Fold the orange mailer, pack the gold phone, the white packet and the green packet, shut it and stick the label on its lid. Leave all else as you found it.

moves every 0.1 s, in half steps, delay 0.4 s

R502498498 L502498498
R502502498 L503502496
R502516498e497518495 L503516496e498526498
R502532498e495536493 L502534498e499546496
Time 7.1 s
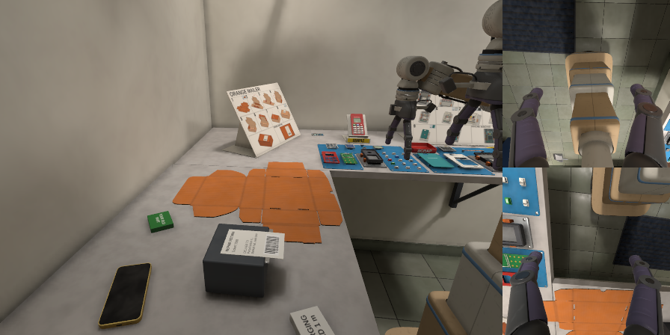C521 R612567463500600500494500400126t500426646i500574647e677529454 L608543385500600500507500600126t500575646i500426647e600452338

R503546496e497546493 L502548498e498558498
R500548498e497544495 L500548498e498556498
R502544498e496542497 L500544498e498552498
R502540498e496542497 L503540496e498550498
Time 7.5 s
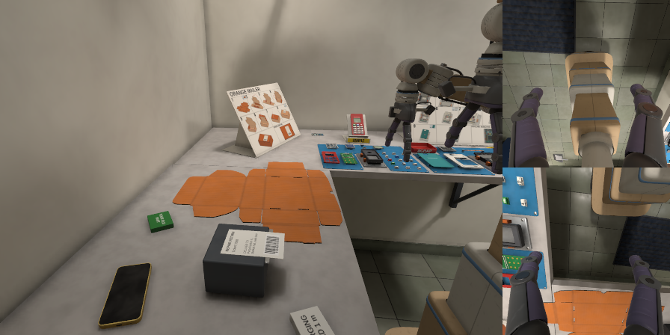C521 R612571463500600500494500400126t500426646i500574647e677530454 L608546385500600500507500600126t500575646i500426647e599454338

R502534498e494542497 L503534496e498546498
R500522498e491538496 L502522498e498536498
hold
hold
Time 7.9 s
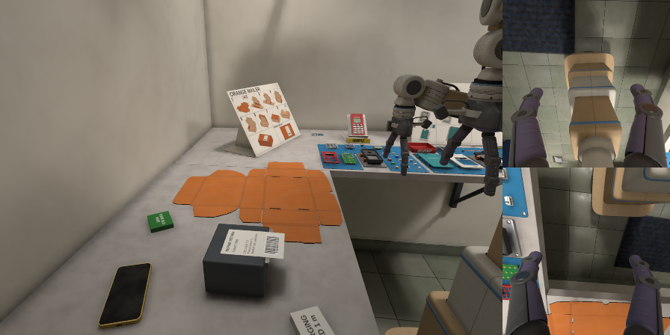C521 R612581463500600500494500400126t500426646i500574647e677540452 L608557385500600500507500600126t500575646i500426647e599466337

hold
hold
R502498498
B501499500
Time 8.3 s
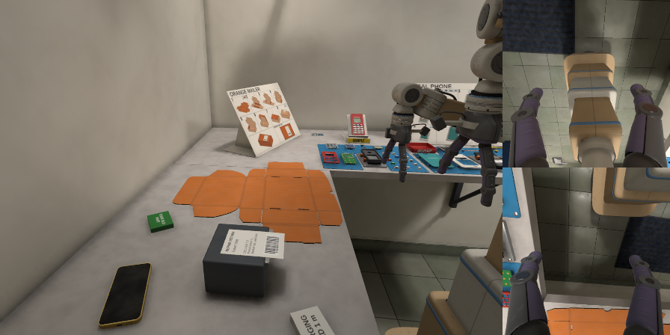C521 R612585463500600500494500400126t500426646i500574647e676547452 L608561385500600500507500600126t500575646i500426647e599473337

B505496500
B511491500
B518485500
B525480499
B531475499
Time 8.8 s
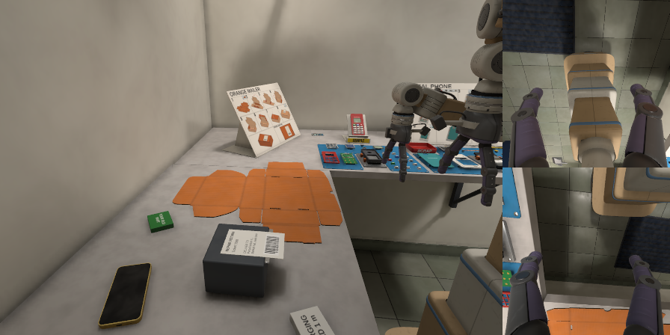C521 R612585463500600500494500400126t500426646i500574647e676547452 L608561385500600500507500600126t500575646i500426647e599473337

B535471499
B540467499
B542465499
B545463499
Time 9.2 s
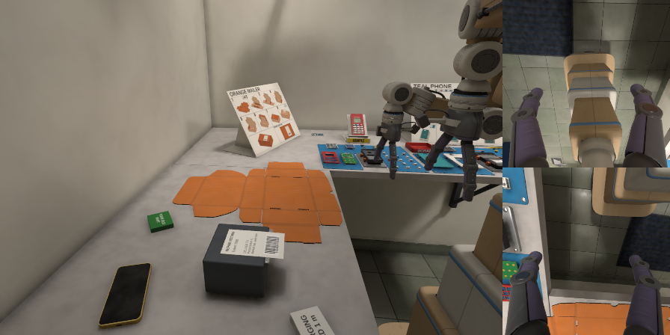C521 R605585469500600500494500400126t500426646i500574647e669547458 L601561391500600500507500600126t500575646i500426647e592473343

B546463499
B547462499
B546463499
B543465499
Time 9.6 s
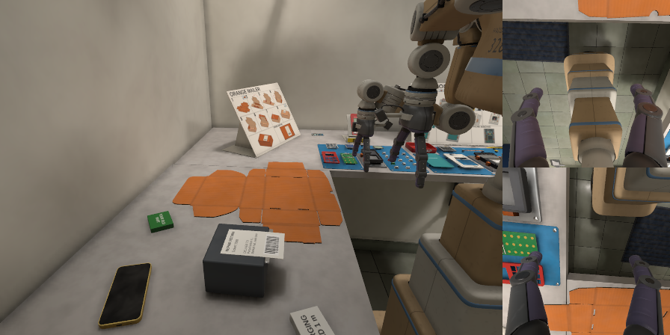C521 R590585484500600500493500400126t500426646i500574647e654547473 L586561406500600500507500600126t500575646i500426647e576473358

B539468500
B535471500
B530476499
B525480499
